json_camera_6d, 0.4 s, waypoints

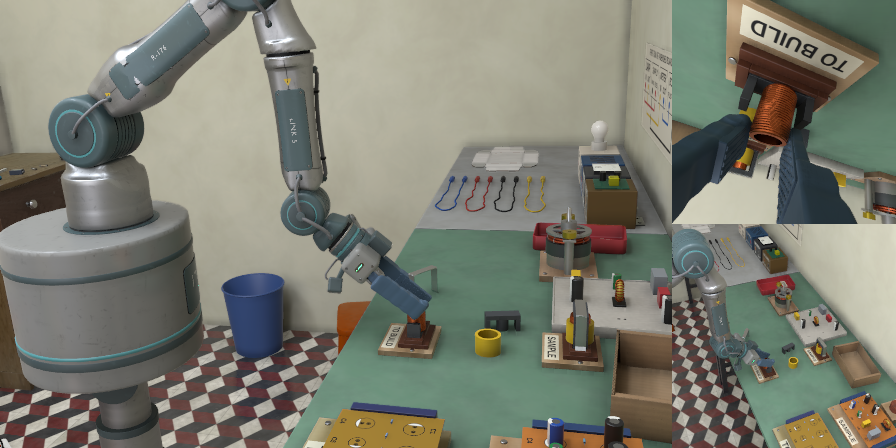R 143 130 1191, 78 62 7, 15 -29 95, 29. Camera 540, -6 -96 -28
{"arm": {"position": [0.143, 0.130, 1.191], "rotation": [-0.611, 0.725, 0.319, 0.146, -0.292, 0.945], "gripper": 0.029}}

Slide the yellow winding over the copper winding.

{"arm": {"position": [0.144, 0.130, 1.192], "rotation": [-0.610, 0.724, 0.321, 0.146, -0.295, 0.944], "gripper": 0.040}}
